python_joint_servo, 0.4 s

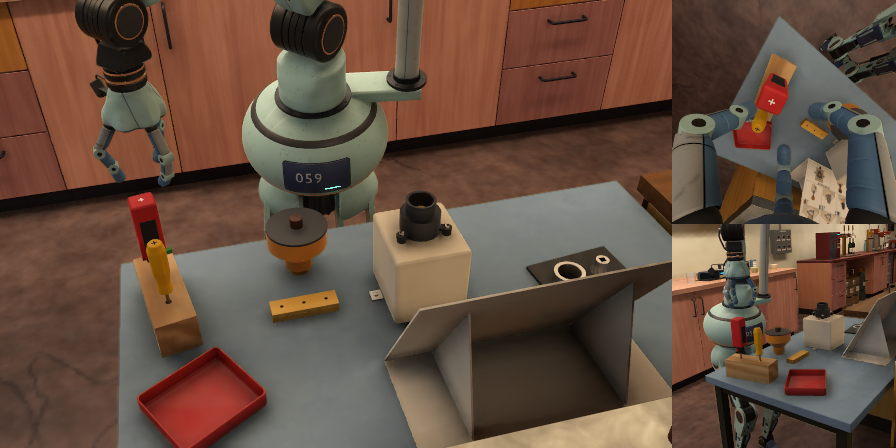R joints 36 13 101 6 58 -145, 368 -268 281, 0 0 -100, -28 96 0, 66, tips 0 -43 146, 34 20 146, -35 20 146. Torso joints 261. Base. Camera 1325 11 886, -79 2 -61, 4 100 -3
arm.servo_j([0.631, 0.233, 1.771, 0.101, 1.020, -2.528])
arm.gripper.move(0.066)
arm.move_thumb(0.000, -0.043, 0.146)
arm.move_index(0.034, 0.020, 0.146)
arm.move_middle(-0.035, 0.020, 0.146)
torso.move(0.261)
base.move(0.000, 0.000, 0.000)

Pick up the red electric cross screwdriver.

arm.servo_j([0.650, 0.285, 1.753, 0.106, 0.981, -2.604])
arm.gripper.move(0.071)
arm.move_index(0.038, 0.022, 0.146)
arm.move_middle(-0.038, 0.022, 0.146)
